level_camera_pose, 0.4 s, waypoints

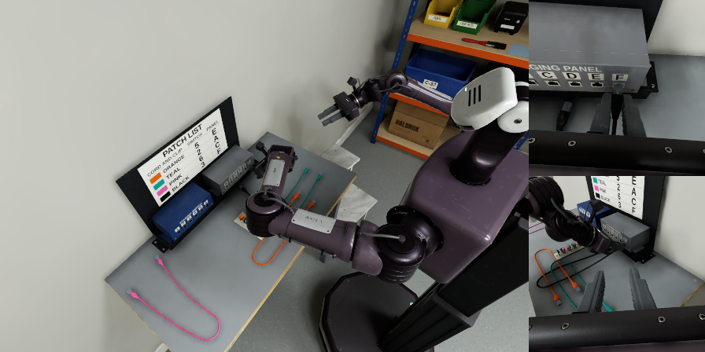R 182 730 887, -88 38 -27, -29 0 96, 30. L -93 897 805, -57 66 50, 66 0 75, 13. Base. Camera 965, -4 76 64, 100 6 0
R546682472412538473471500596030 L477724451443566550566500575013 B500500500

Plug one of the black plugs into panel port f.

R546683472412539473471500596030 L476723453446572542561500579000
